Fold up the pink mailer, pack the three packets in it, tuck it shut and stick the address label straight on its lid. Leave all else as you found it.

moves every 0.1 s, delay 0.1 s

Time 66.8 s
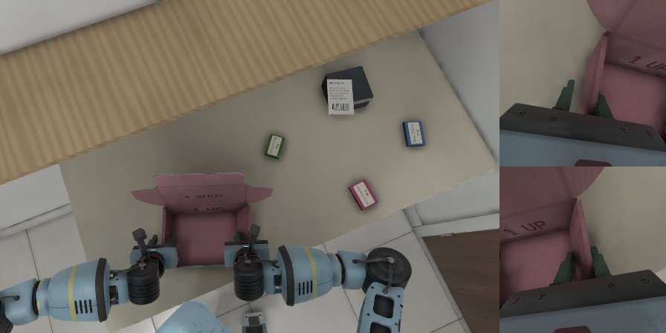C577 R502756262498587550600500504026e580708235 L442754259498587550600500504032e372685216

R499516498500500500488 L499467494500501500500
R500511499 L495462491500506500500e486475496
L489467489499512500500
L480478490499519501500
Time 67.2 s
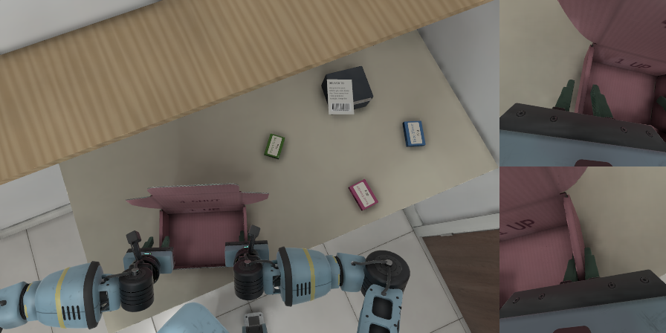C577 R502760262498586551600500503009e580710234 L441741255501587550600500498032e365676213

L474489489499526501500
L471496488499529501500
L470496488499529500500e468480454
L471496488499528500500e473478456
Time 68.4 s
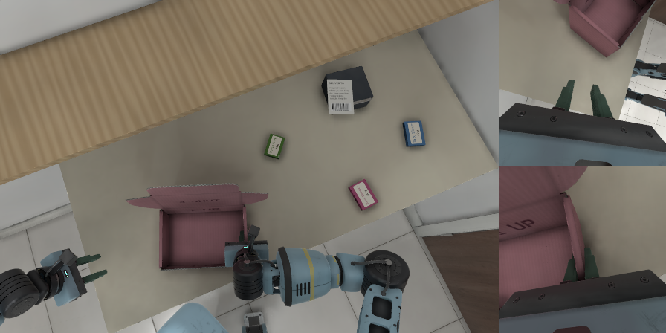C577 R502760262499586551600500503009e580710234 L408733240543588520543500410032e340660172

L483497491500518500500
L494499497
hold
hold
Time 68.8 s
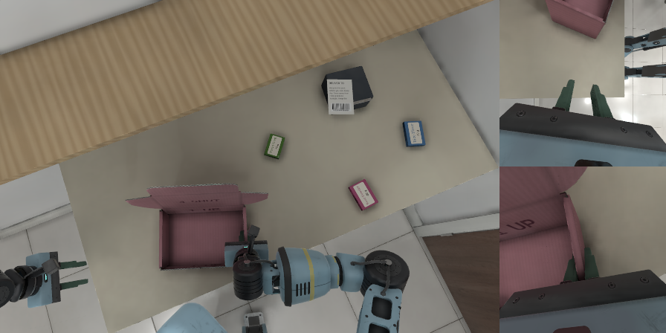C577 R502760262499586551600500503009e579710234 L400731236546588509518500402032e339661167

hold
hold
L500500502
hold
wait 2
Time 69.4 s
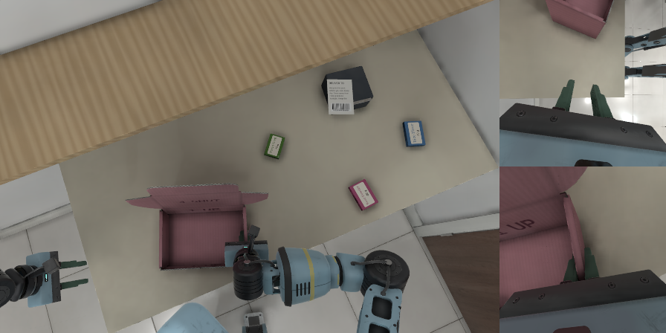C577 R502760262499586551600500503009e579710234 L400731236546588509518500402032e339661168

R500513499499500500508
R500516499
R500518499499500501508
R500520500
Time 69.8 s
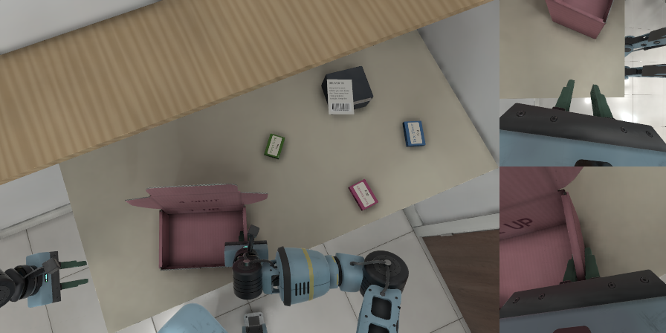C577 R502761262499587549600499503010e579710234 L400731236546588509518501402032e339660168

R500518500501500500508
L500501502
hold
hold
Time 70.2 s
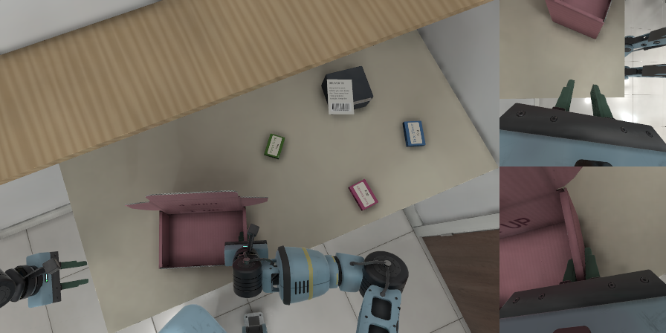C577 R502762262499588547600499503010e579711234 L401731236546588509518500402032e339660168

hold
R500516501503499501522
hold
R502516502
hold
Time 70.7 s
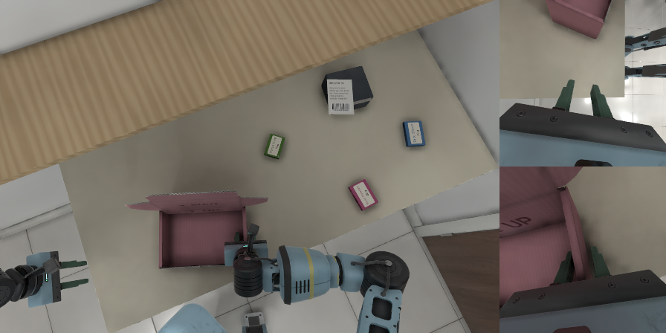C577 R502762261497588547600501504032e580711234 L400731236546588509518500402032e339661168

R502509502
R503498502505501499500
R502486502e500495504
R501476502
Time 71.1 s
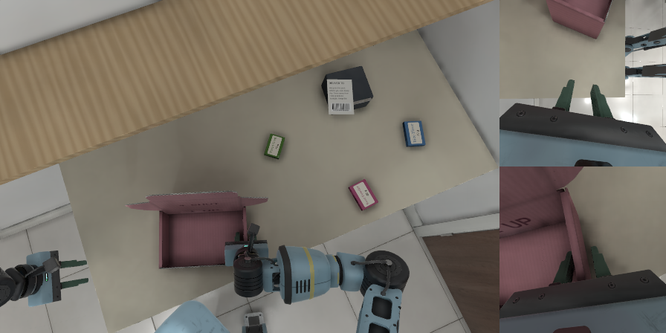C577 R502761262498588547600500503032e580711234 L400731237546588509518500402032e339661168

R500477501
R500489500
hold
hold
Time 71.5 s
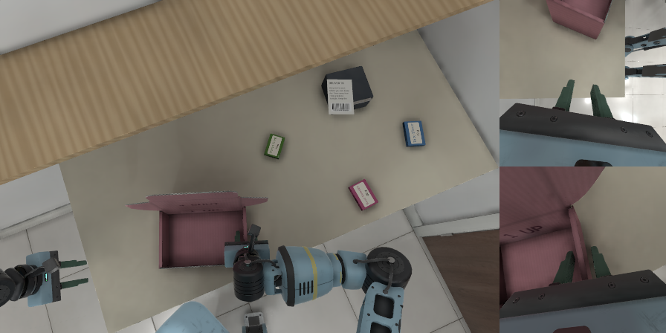C577 R502753262498586550600500503032e580708236 L400731237546588509518500402032e339661168

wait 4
R500500500
hold
hold
hold
R505474496500499500500
R514451492499497499500e513478508
R534459493498490498500e539467497
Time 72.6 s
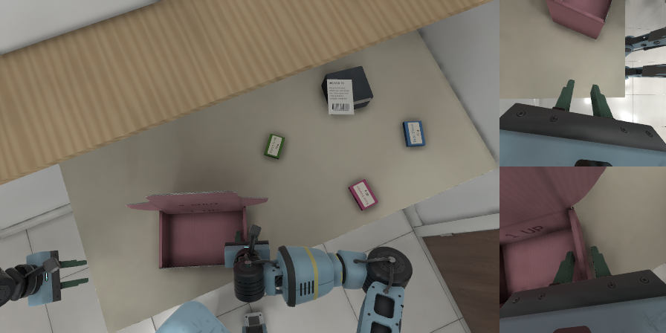C577 R503749261498586550600500504032e580707236 L400731237546588509518500402032e339661168

R553479496496483496500e565462475
R563493499495479496500e574465452
R562498505495476496512e567463444
R545503524495474495500
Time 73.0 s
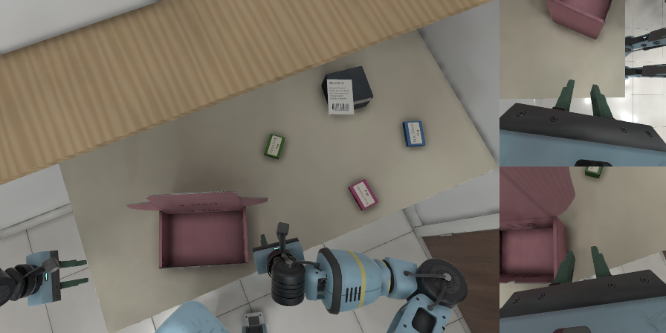C577 R522737259490589544597498526032e604692226 L401731237546588509518501402032e339660168

R527502546495473494523
R509503560495475495500
R498503564496477495511
R493503564496478495500
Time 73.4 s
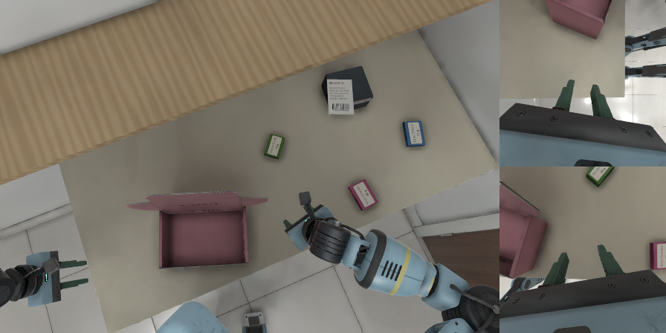C577 R536738276481593532580496560056e612683220 L400731236546588509519500402032e339661168

R492503563496478495512
R493503558496479496500
R494503553496481496500
R495503547497484496512
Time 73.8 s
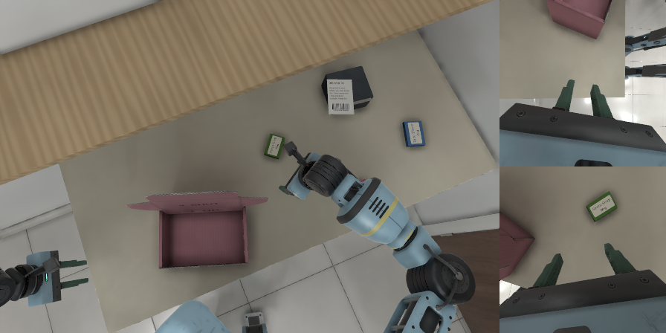C577 R533738303477596519556497583079e597687236 L400731237546588509518500402032e339661168

R495503539498487496500
R496502534498488497500
R497502533498488497500
R497502522499492497500
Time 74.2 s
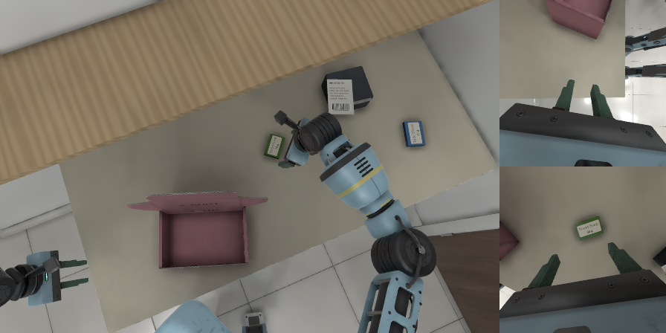C577 R532739321477597510537500593091e579686248 L400731237546588509518500402032e339661168

R498501508
R500501501500499499500
hold
hold
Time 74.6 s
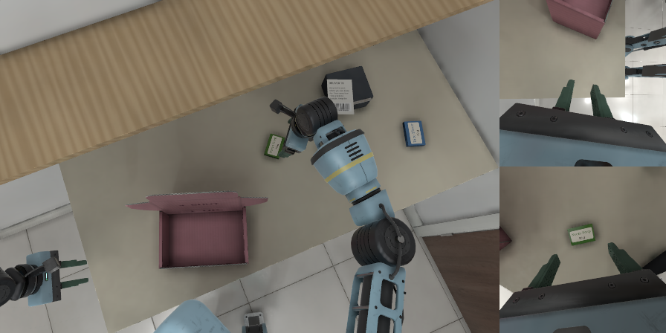C577 R531739327478597507530500595091e571684252 L400731237546588509518500402032e339661168

R493517502500500499497
R486534504
R484539503500500500497
R487535503
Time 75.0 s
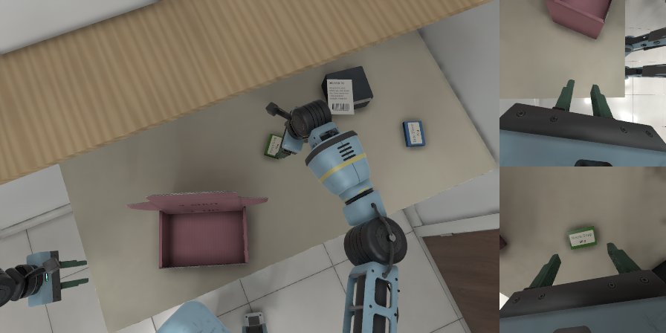C577 R528746328479597506530500595088e566687252 L400731236546588509519500402032e339661168

R490532503
R492529502500500500497
R496520501
R498511501500501500497
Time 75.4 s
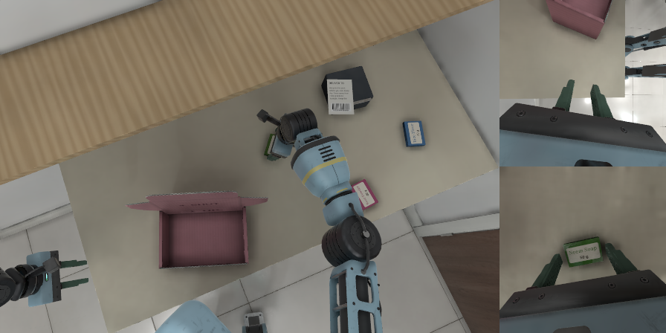C577 R524761329478597507531500595082e556691253 L400731237546588509518500402032e339661168

R499504501
R500502500500500500497
hold
R500500500500500500497
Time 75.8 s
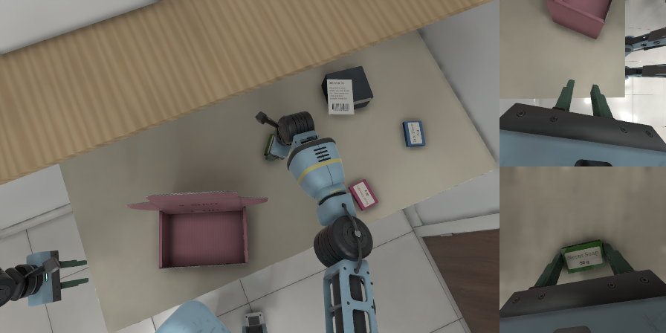C577 R523764329478597507531500595076e553692253 L400731237546588509518500402032e339661168

hold
R500500500500500500497
hold
R500500500500500500497
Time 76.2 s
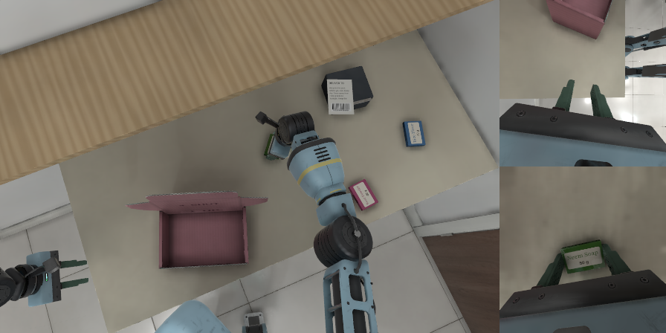C577 R523764329478597507531500595070e553692253 L400731237546588509518500402032e339661168

hold
hold
hold
R500499500
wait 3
R500473501e516488502
R501447499e530479503
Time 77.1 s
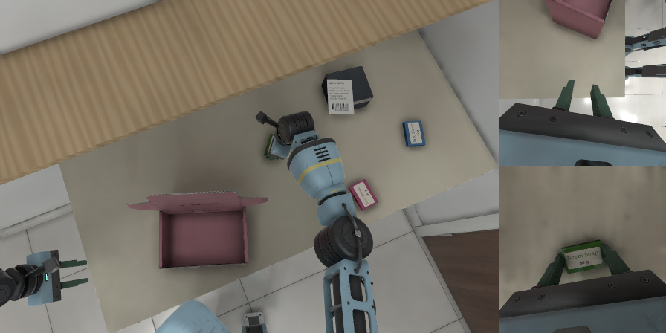C577 R523760330478597507531500595070e555691253 L400731237546588509518500402032e339661168

R505440492e539479499
R508449482500499500500e541485494
R513465471500498500500e547493487
R517482460500497500500e551499480
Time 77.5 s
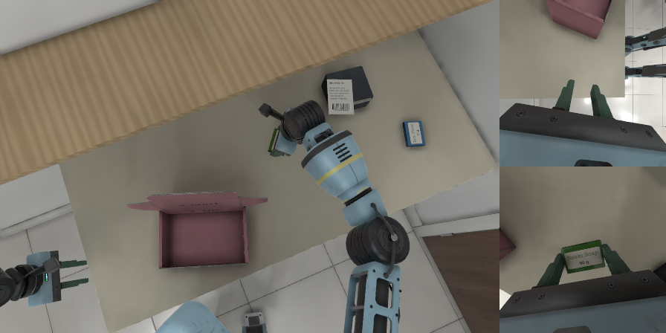C577 R526737323479597507530499595070e574684251 L400731237546588509518500402032e339660168

R521497451499496500500e552504474
R523498446500496501500e553501469
R525500442499496501500
R526500439499495501500
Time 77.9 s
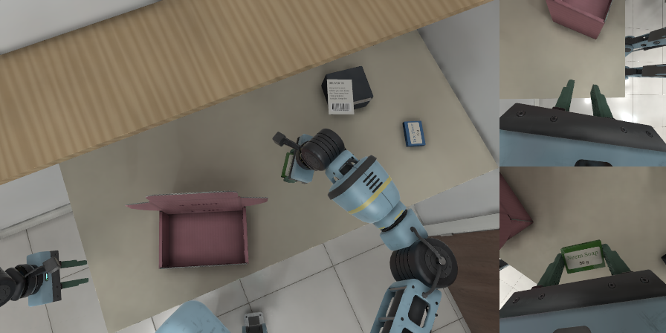C577 R534736303479597506525499597070e591685242 L400731237546588509518500402032e339661168

R521500439499495501500
R511500439499495500500
R497501439499495500500
R479501443500495501500
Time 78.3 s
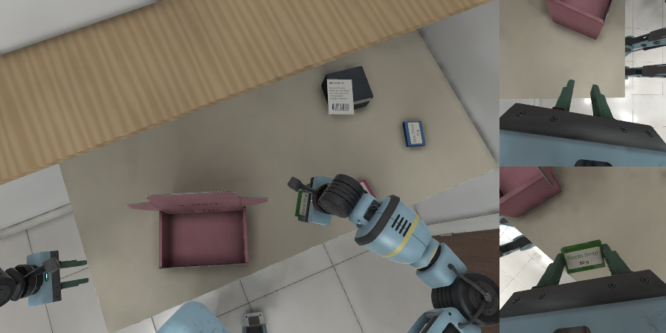C577 R541736277478598505518499598070e609682225 L401731237546588509518500402032e339661168

R463500449500496501500e497503502
R452499458499496501500e482511518
R445499469499495500500e470519529
R440500483499495500500e457523536
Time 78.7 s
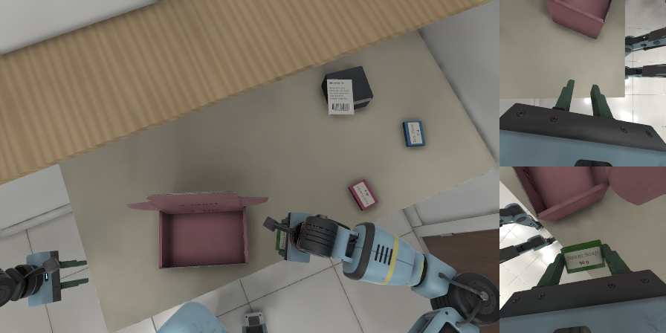C577 R524736256478597503512500599070e609683225 L400731236546588509519500402032e339661168

R437500494500495501500e447521538 L500500500500501500500
R436500500500496501500
R436500502500496500500 L500500500
R436499503500496500500
